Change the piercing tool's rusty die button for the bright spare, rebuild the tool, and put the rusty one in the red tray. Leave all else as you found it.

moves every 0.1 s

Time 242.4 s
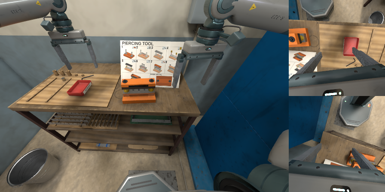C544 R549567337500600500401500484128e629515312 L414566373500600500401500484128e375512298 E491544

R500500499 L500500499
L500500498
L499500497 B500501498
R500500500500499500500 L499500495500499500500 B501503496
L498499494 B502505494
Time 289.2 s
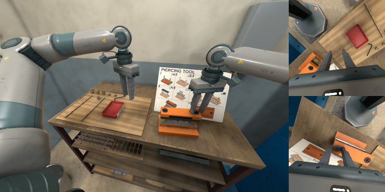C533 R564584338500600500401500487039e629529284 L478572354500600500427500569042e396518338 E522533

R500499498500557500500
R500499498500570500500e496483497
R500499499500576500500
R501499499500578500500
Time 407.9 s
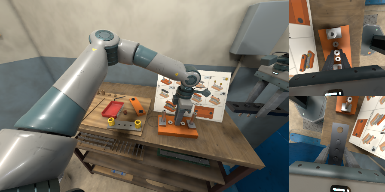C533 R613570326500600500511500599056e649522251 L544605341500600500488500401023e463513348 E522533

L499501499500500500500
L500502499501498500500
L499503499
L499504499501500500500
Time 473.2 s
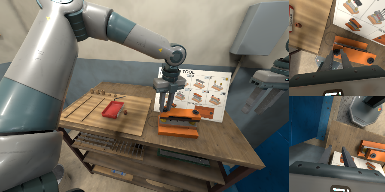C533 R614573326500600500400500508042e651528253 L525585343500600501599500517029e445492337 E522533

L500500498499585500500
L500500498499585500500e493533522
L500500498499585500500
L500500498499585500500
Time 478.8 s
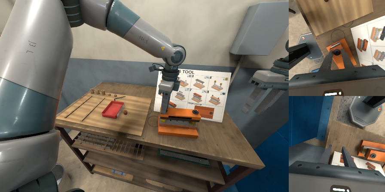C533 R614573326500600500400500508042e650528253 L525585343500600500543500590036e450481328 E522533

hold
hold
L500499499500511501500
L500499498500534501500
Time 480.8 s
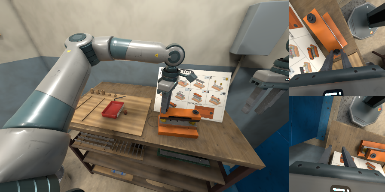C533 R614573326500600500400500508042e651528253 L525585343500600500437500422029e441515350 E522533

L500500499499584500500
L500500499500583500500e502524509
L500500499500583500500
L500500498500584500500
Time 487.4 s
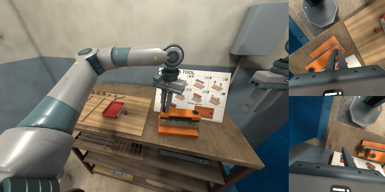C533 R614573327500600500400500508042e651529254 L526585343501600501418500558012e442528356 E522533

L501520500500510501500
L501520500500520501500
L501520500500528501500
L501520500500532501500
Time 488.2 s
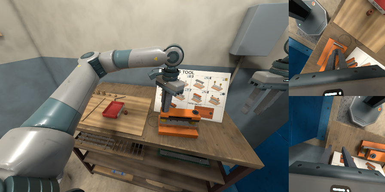C533 R614573327500600500400500508042e651529254 L526585344501600501450500586012e443531357 E522533

L501514499
L501509499
L501504499
L501500499
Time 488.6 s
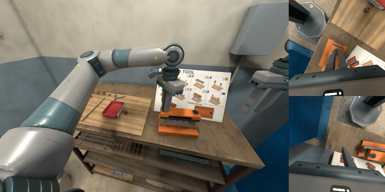C533 R614573327500600500400500508042e651529254 L526585344501600501457500590012e443530357 E522533

L501499499
hold
hold
hold
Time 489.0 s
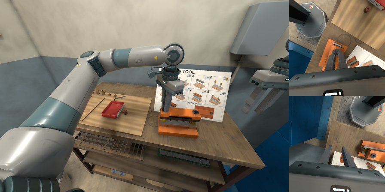C533 R614572326500600500400500508042e651528253 L525584343500600500457500590012e443530356 E522533

L501499499501501500530
hold
hold
hold
hold
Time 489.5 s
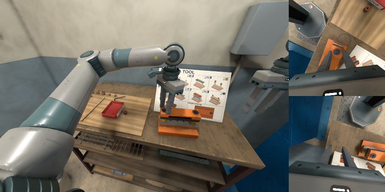C533 R614573326500600500400500508042e651528253 L525584343500600501458499591042e443530356 E522533

R493500500500498500500 L499492499
R482500503500496500500 L498481499500499500500
R465500507500492500500 L490474503500494500500
R448500512500489500500 L477475508500486500500
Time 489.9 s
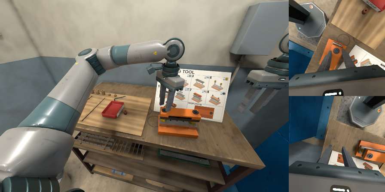C533 R610573327500600500400500505042e649528256 L525580343500600501457499590042e442528355 E522533

R436500515500486500500e475492539 L460481514500476500500e459491494
R429500516500485500500e470491544 L445487520500467499500e443494492
R426500516500484500500e466490545 L434492524500461499500e433498489
R425500516500484501500e462492547 L429494526499458500500e429502486
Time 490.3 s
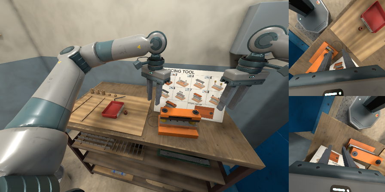C533 R590573332501600500401501490042e641525268 L511576349501600501433500574042e428526353 E522533

R429501516500484501500e461494545 L427494527499456500500e430504483
R434502515500485501500e462496542 L427495527499456500500e433506480
R447508512501488501500 L427495527500456501500e436507478
R462516508501491501500 L427495526500456501500e439508476
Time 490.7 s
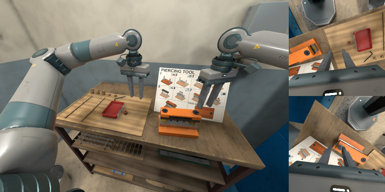C533 R568574338501600500404500473042e630523280 L486574358501600500405501530042e407527347 E522533

R478518504 L435495523500460501500
L446495519500467501500
L462497513500477501500
hold
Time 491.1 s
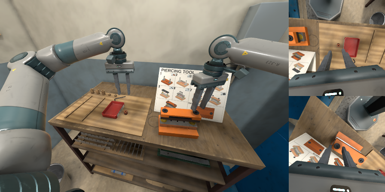C533 R564578339500600500405500470042e628525283 L470573364501600500400501497042e393529340 E522533

R500501498 L490499503
R500500498500500500500
R501500498
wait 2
R500504499500498500500
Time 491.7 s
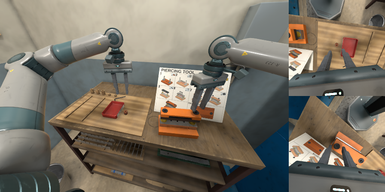C533 R564578338500600500405500470042e628526284 L468573365500600500400500494042e391530340 E522533

R500512499500495500500
R500518499500493500500
R501519498500494500500
R501515499
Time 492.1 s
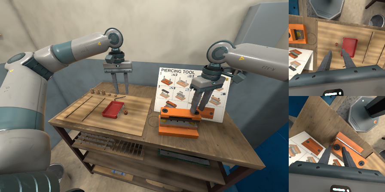C533 R563582338500600500406500465042e628528284 L468573365500600500400500494042e391530340 E522533

R501509498500498500460
R500504498500499500460
R500501498500500500460
R500500498500500500490
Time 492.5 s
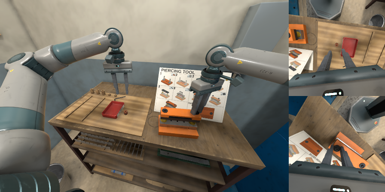C533 R564585338500600500407500463029e628530284 L468573365500600500400500494042e391530340 E522533

R500500498500500500490
R500500499500515500490
R500500499500537500500
R500500499500559500500e498488497
R500500499501572500500
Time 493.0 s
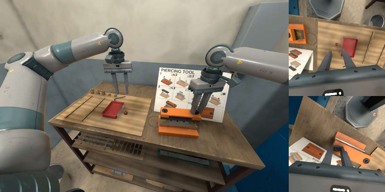C533 R563585338500600500402500482029e628528284 L468573365500600500400500494042e391530340 E522533

R500500499501578500500
R500500498500580500500e496483496
R500501498500581500500
R500501499500582500500
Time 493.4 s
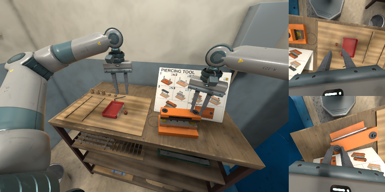C533 R563585338500600500425500567029e628523282 L468573365500600500400500494042e391530340 E522533

R500501499500583500500e494481496
R500501499500584500500
R500501499501585500500
R500501499501585500500e492478495
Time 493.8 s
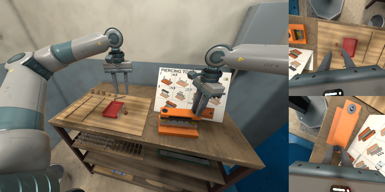C533 R564585339500600499503501600029e626517281 L468573365500600500400500494042e391530340 E522533

R500501499501585500500
R500501499501585500500
R500501499501585500500e488476495
R500501499500585500500
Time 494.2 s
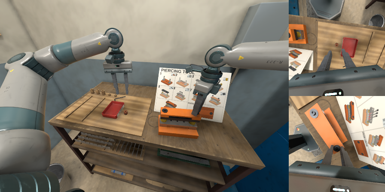C533 R564585339500600500580500560029e624510278 L468573365500600500400500494042e391530340 E522533

R500501499500585500500
R500501499500585500500e484474494
R500501499500585500500
R500501499500585499500
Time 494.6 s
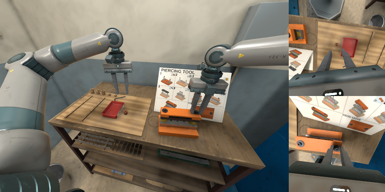C533 R563585339500600499597500476029e620502276 L468573365500600500400500494042e391530340 E522533

R500501499500585499500
R500501499500585499500e475471495
R500501499500585499500
R500501499501585500500
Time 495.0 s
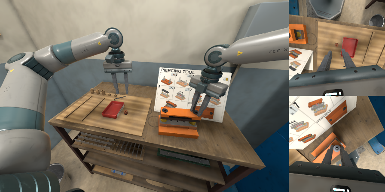C533 R563585339500600499542499409029e614493274 L468573365500600500400500494042e391530340 E522533

R501501499501576500500
R501501499501553500500
hold
hold
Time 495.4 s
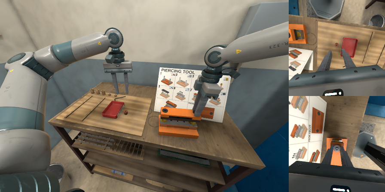C533 R564585339500600500478500402029e608486272 L468573365500600500400500494042e391530340 E522533

hold
hold
hold
R501501499500500500511
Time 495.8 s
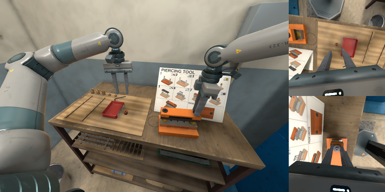C533 R564585339500600500474500403029e607486271 L468573365500600500400500494042e391529340 E522533

hold
hold
R500499499
R500498498500490500500
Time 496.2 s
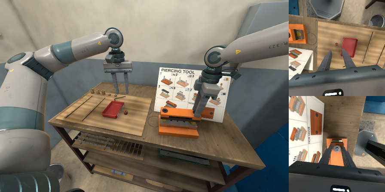C533 R564585338500600500474500403040e607486271 L468573365500600500400500494042e391529340 E522533

R500498498500467500500
R500498498500444500500e516520508
R501499499500427500500
R501499499500420500500
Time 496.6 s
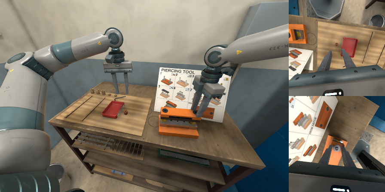C533 R564585338500600500518500402040e612490273 L468573365500600500400500494042e391529340 E522533

R501500499500417500500
R501500499500416500500e520530511
R501500499500415500500
R501499499500415501500
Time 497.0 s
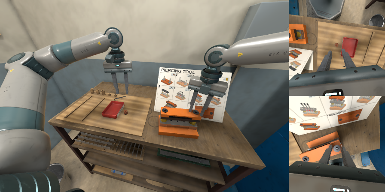C533 R563585338500600500581499442040e618499275 L468573365500600500400500494042e391529340 E522533

R500499498500415501500e514529510
R501500499500416501500
R501500499500416500500
R501500498500416500500e509526510
